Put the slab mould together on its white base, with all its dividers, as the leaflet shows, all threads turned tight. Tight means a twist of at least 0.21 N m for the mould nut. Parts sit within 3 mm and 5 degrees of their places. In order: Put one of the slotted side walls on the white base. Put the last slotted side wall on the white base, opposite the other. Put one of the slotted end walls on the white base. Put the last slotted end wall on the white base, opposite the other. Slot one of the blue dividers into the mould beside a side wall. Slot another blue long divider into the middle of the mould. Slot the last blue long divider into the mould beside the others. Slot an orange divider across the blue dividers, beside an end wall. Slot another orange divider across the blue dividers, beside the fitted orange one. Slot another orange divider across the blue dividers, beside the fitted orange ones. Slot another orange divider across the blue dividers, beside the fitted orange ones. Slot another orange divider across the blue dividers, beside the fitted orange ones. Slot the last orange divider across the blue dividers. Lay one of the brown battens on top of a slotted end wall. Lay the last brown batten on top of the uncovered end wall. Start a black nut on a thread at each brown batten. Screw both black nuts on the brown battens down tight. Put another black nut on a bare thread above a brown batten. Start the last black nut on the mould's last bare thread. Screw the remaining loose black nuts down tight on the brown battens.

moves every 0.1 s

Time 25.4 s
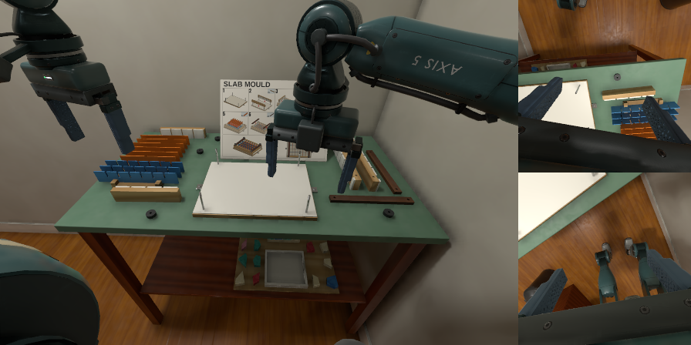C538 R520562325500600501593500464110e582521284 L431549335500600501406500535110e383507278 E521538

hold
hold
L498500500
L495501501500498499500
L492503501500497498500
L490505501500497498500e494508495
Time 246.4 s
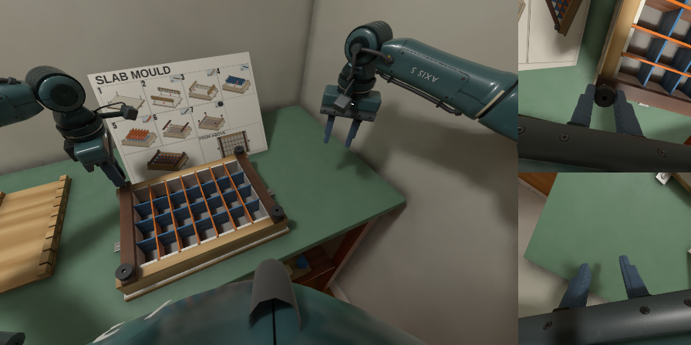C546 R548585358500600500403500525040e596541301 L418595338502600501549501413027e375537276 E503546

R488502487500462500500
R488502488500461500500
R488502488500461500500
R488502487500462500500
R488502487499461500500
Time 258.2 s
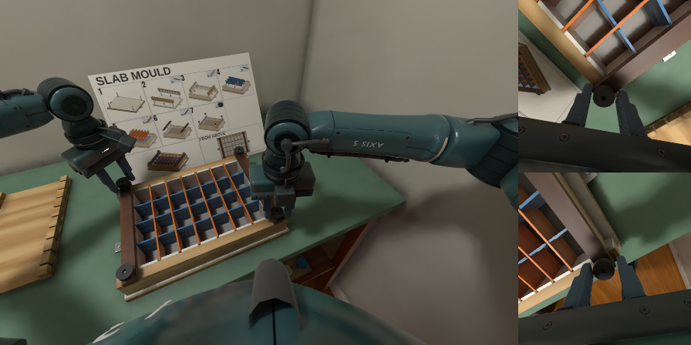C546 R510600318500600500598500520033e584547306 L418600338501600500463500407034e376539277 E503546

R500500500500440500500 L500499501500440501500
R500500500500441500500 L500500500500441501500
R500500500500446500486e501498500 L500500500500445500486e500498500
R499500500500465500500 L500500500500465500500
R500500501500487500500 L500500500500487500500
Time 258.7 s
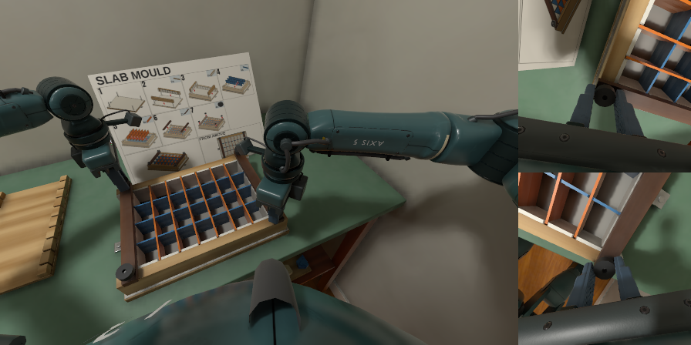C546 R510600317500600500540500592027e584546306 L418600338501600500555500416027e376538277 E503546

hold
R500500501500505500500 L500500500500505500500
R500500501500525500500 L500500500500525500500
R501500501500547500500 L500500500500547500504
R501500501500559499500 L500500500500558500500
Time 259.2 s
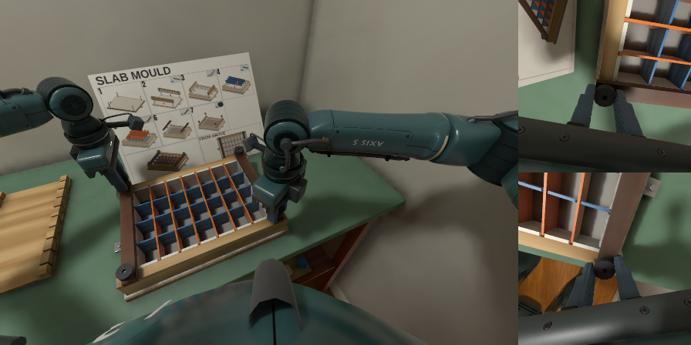C546 R510600317499600500567500574027e584547306 L418600338501600500524500403027e376539277 E503546

R501500501500560499500e500502500 L500500499500559499500e500498500
R501500501500561499500 L500500499500559499500
R501500501500561499500 L500500499500559499500
R501500501500561499500 L500500499500560500500
R501500501500561499500 L500500499500560500500
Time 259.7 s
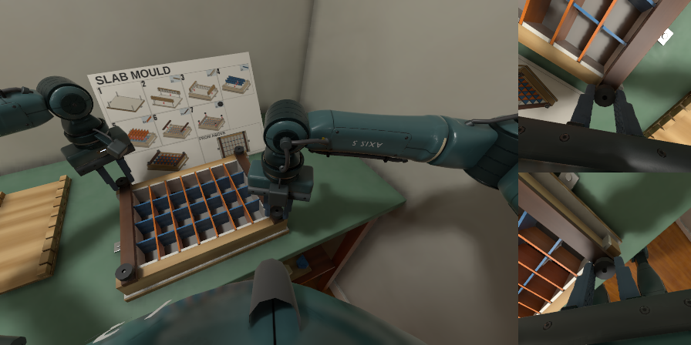C546 R510600317499600500596500473027e584548306 L418600338501600500424500435027e376539277 E503546

R501500501500560499500e500501500 L500500499500559499500e500498500
R501500501500561498500 L500500499499560499500
R501500501500561498500 L500500499499559500500
R501500501500562499500 L500500499500560499500
R501500501500560499500 L500500499500559499500e500499499
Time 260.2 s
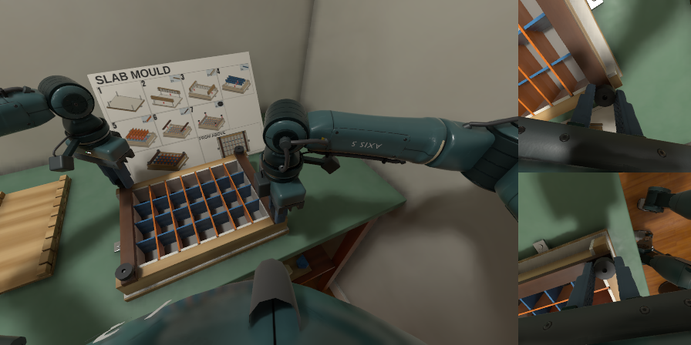C546 R510600317499600500518500402027e584550306 L418599338500600500408500539027e376539277 E503546

R501500501500560499500e500507499 L499500499499559500500
R501500501500560499500 L499500499499559500500
R501500501500560499500 L499500499499559500500e500499499
R501500500500561499500 L499500499499559500500
R501499500500560499500 L499500499499559500500
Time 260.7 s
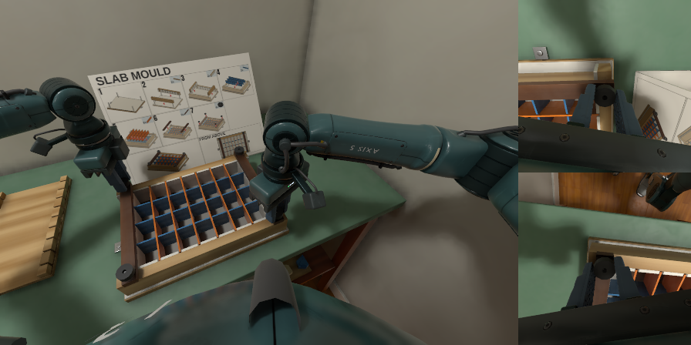C546 R510601317499600500421499439027e584553305 L418600338500600500493500600027e376539277 E503546

R501499500499561499500 L499500499499560500500
R501499500500560499500e500503500 L499500499500559500500e500498499
R501499500500560499500e499508499 L499500500500559500500
R501500500500559499500 L499500500499559500500
R500499500500560499500 L499500500499560500500
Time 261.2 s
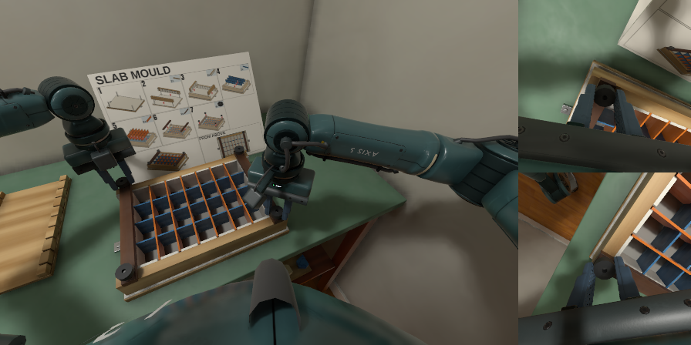C546 R510600317499600500410499545027e583557304 L418600338500600500586500551027e376538277 E503546

R500499500500560499500 L499500500500560500500
R500499500500559499500 L500500500500559499500
R500499501500556499500e497504500 L500500500500556499500e500498500
R500499501499535500500 L500500500500535499500
hold
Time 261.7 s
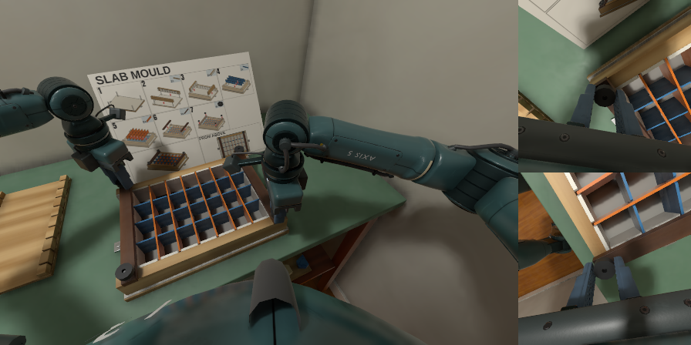C546 R510600317499600500485500599027e583560304 L418600338500600501591500458027e375538277 E503546

R500499501500502500500
L500500500500500500500
hold
hold
R500499501500500500510 L500500500500500500510
R500499501500500500506 L500500500500500500507
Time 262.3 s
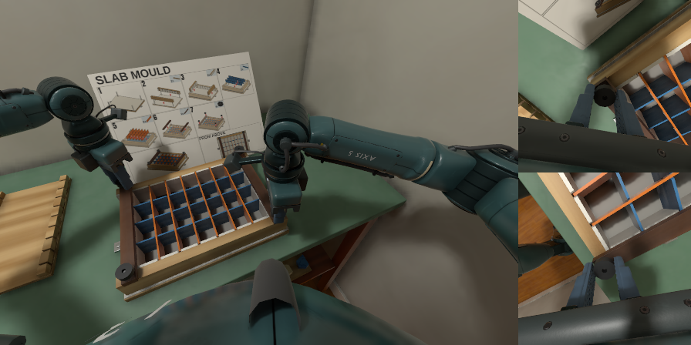C546 R510600317499600500488500599027e583560304 L418600338500600501590500457033e376538277 E503546

hold
hold
R500501499500495500500 L500500500500496500500
R500501499500475500500 L500500500500475500500
R500500500500453500500 L500500500500453500500
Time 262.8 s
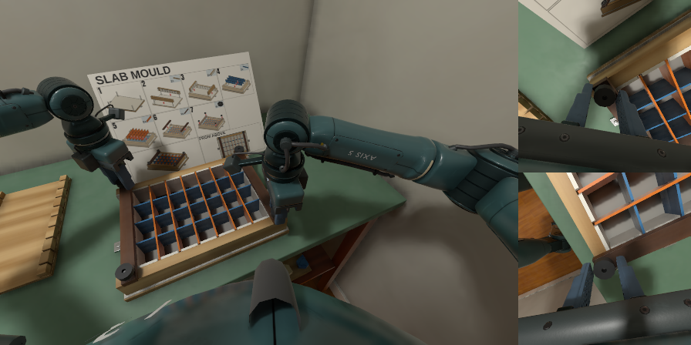C546 R510600317499600500473500596033e583559304 L418600338500600501596500471034e375538277 E503546

R500500500500443500500 L500500500500443500500
R500500500500441500500 L500500500500441500500e501498500
R500500500500441501500 L500499500500441501500
R500500500500440501500 L500499500500441501500
R501500500500440500500 L500501500500440500500
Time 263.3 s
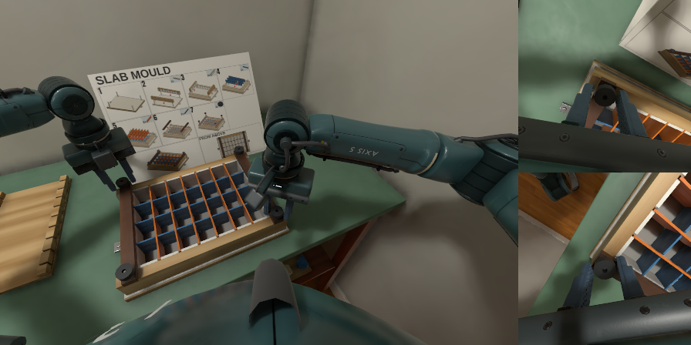C546 R510600317499600500402499520033e584555305 L418599338499600500571500571034e376539277 E503546

R500499500500441500500 L500501500500440500500e501499500
R500500500500441501500 L500500500500441500500
R500500500500441501500 L500499500500441501500
R500500500500441500500 L500500499499441501500e501499500
R500500500500440500500 L500500500500441500500
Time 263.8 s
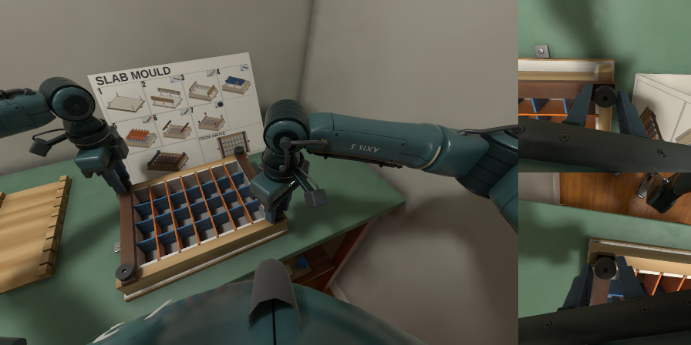C546 R510600317500600499438500422033e584552305 L418600338499600499468501595034e376539277 E503546

R500500500500440501500 L500500500500441500500
R500500500500440501500e502498500 L500500500500440500500e500499500
R500500500500441500500 L500500500500441501500
R500500500500441500500 L500500500500441501500
R500500500500441501500 L501500500500440500500
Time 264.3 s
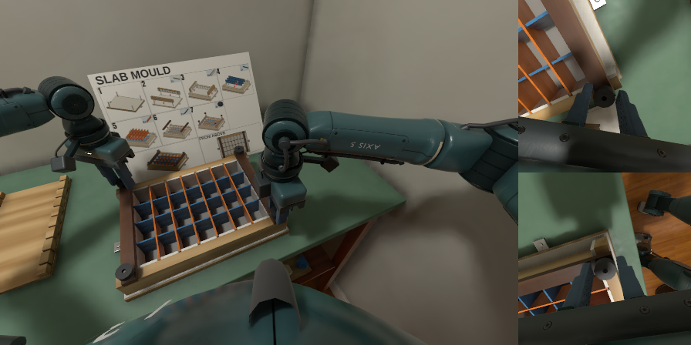C546 R510600318501600500543500410033e584550306 L418600338500600499401500514034e376539277 E503546

R500500500500441501500 L500500500500441500500e500499499
R500500500500440500500 L500500500500440500500
R500500500500441500500 L500500500500440500500
R500500500500441500500e501498500 L500500500500441500500e500498499
R500500500500440501500 L500499500500441501500
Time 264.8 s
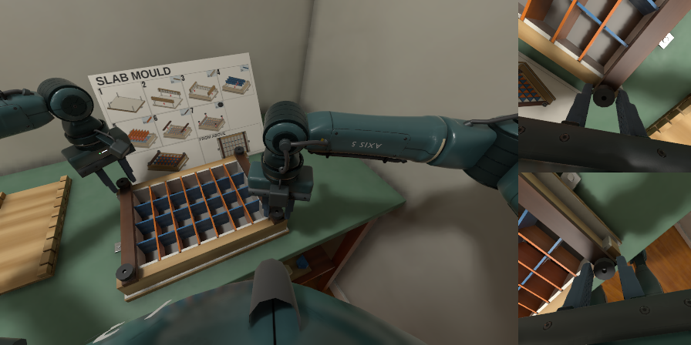C546 R510600317500600500600500498033e584548306 L418600338501600500444500417034e376539277 E503546

R500500500500441501500 L500500500500441501500
R500500501500441500500 L500501500500441500500
R500500500500441500500 L500500500500441500500
R500500500500444500487e501498500 L500500500500444501486e500497500
R501500500500465500500 L500500500500465501500
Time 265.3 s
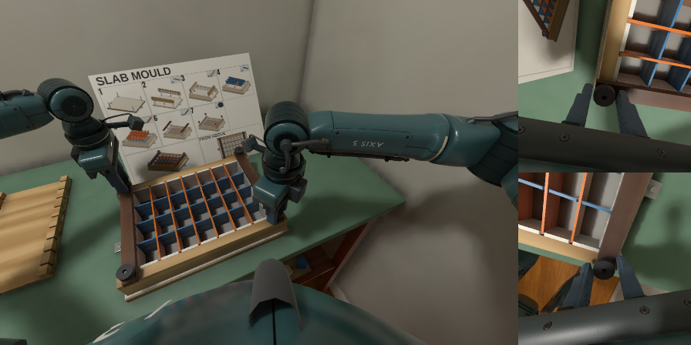C546 R510601318500600500548500587031e584547306 L418600338501600500547500412033e376539277 E503546

R500500500
L500500500500498500500
R501500501500504500500 L500500500500504500500
R501500501500525500492 L500500500500525500500
R501500501500547499500 L500500500500547499504
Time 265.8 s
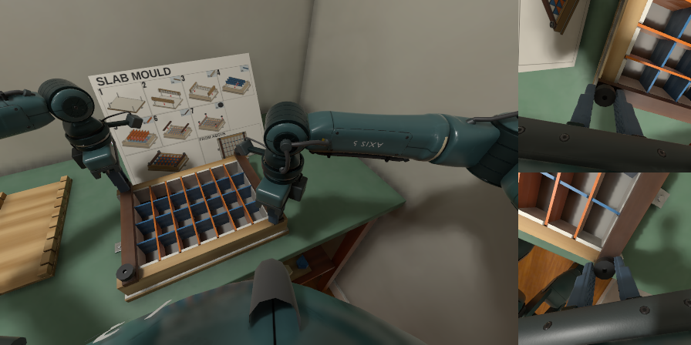C546 R510601317499600500552500586027e584547306 L418600338500600500543500410027e376539277 E503546

R501500501500558499500 L501500500500557499500
R501500501500561499500 L501500499500559499500
R501500501500560499500e501502500 L501500499500559500500e500498500
R501500501500560499500 L501500499500559499500
R501500501501561499500 L501500499499560499500
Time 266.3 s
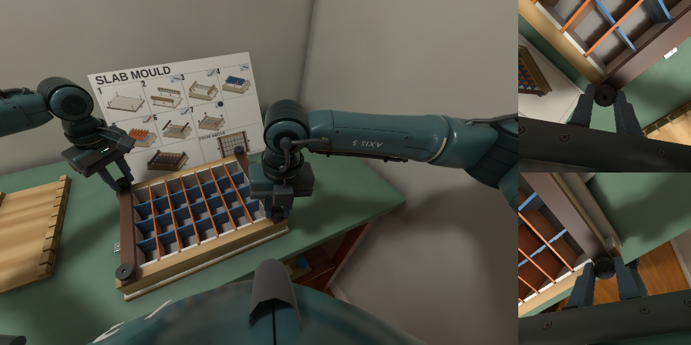C546 R510600317499600499600500494027e584548306 L418600338501600500440500420027e376538277 E503546

R501500501501560499500 L500500499499560499500
R501500501500560499500e500501500 L500500499500559500500e500498500
R501500501500560499500 L500500499500559500500
R501500501500560499500 L500500498499559499500
R501500501500560499500 L500500498499559499500
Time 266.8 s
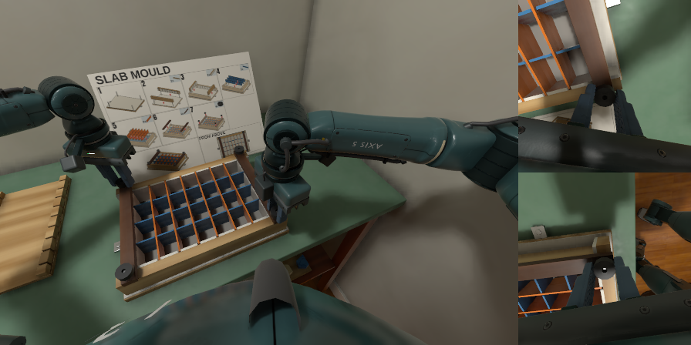C546 R510600317499600500540500408027e584549306 L418600338500600500402500518027e376538277 E503546

R501500501500561499500 L500500498499559500500e501498500
R501500501499560499500 L499500499499559500500
R501500501499561499500 L499500499499560500500
R501500501500561499500 L499500499499560500500
R501500501500560499500e500502500 L499500499499559500500e500498499
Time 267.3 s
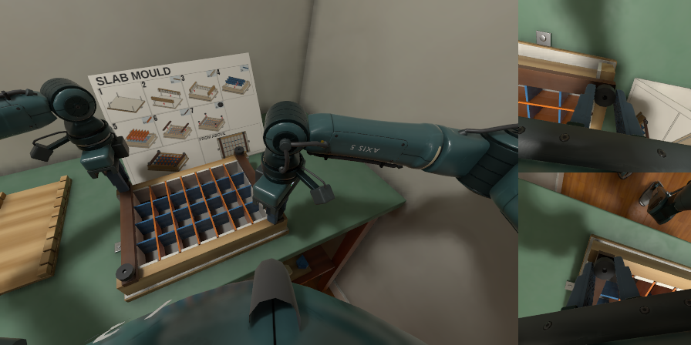C546 R510601317499600500436499423027e584552305 L418600338499600500472500596027e376539277 E503546

R501500501500561499500e500508499 L499500499499559500500
R501500501500560499500 L499500499499559500500
R501500501500560499500 L499500499499559500500
R501500501500560499500 L499500500499559500500
R501500501500560499500e499505499 L499500500499559500500e500498499
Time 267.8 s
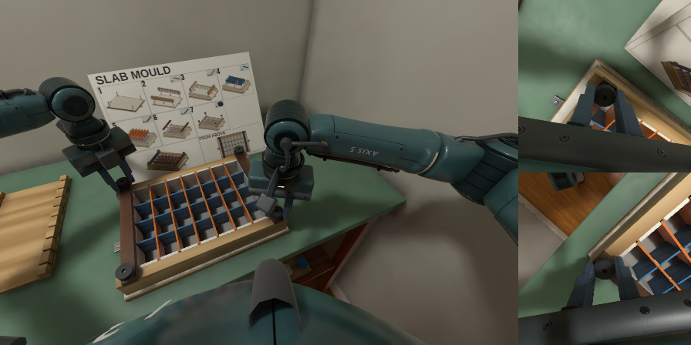C546 R510600317499600500403499523027e584556305 L418600338499600500573500568027e376539277 E503546

R500500501500561499500 L499500500500559500500
R501500501500561499500 L499500500500559500500
R501500501500561499500 L500500500500560499500
R501500501499556499500 L500500500500556499500
R500500501499535499500 L500499500500535499500
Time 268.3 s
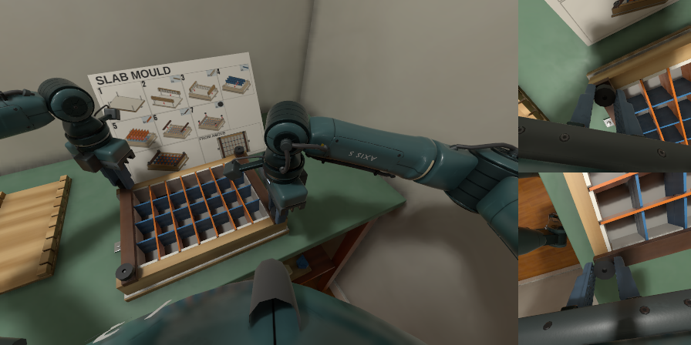C546 R510600317499600500475500597027e583560304 L418600338500600501594500466027e376539277 E503546

R500500501500514499500
hold
R500500501500501500500 L500499500499500500500
hold
hold
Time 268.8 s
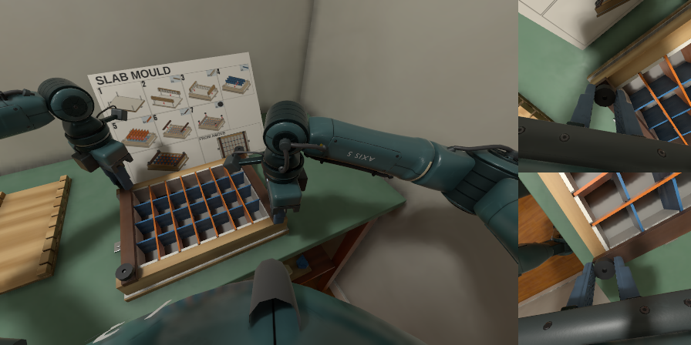C546 R510600317499600500487500599027e583560304 L418600338500600501590500457027e376539277 E503546

L500499500500500500500
hold
R500500501500500500510 L500499500500500500510
R500500501500500500506 L500499500500500500507
hold
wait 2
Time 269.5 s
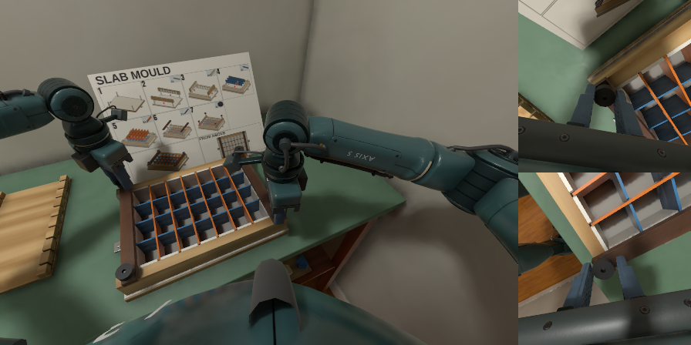C546 R510600318500600500487500599033e583560304 L418600338500600500590500457027e375539276 E503546

hold
L500500500
Re500501500 Le500496500
R500500500500487500500 L500501500500487500500
R500499500500463500500 L500500500500463500500
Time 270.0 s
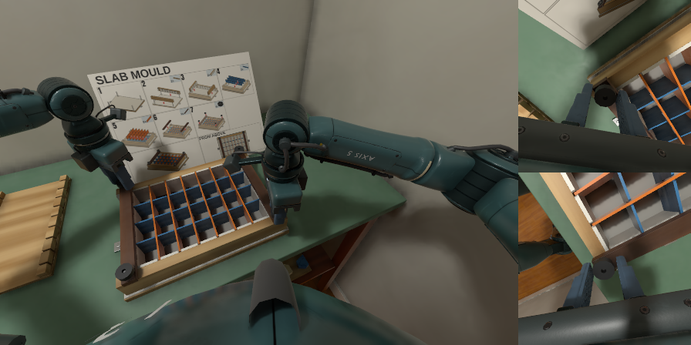C546 R510600318500600500480500598033e582560304 L418600338500600501593500463034e376538277 E503546

R500499500500447500500 L500500500500447500500
R500500500500442501500 L500500500500442500500
R501501500500441501500 L500500500500441501500e501498500
R501500500500440501500 L500500500500440501500
R500500499500441500500 L500500500500441500500
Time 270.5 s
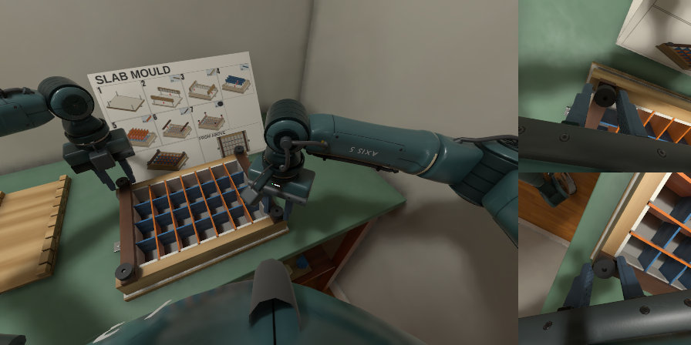C546 R510600318499600499405499531033e584556305 L418600338499600500578500563034e376538277 E503546

R500500500500441500500 L500500500500441500500
R500500500500440501500 L500500500500440501500e501498501
R500500500500440501500 L500500500500440501500
R500500500500441500500 L500500500500441500500
R500500500500441500500 L500500499500441500500
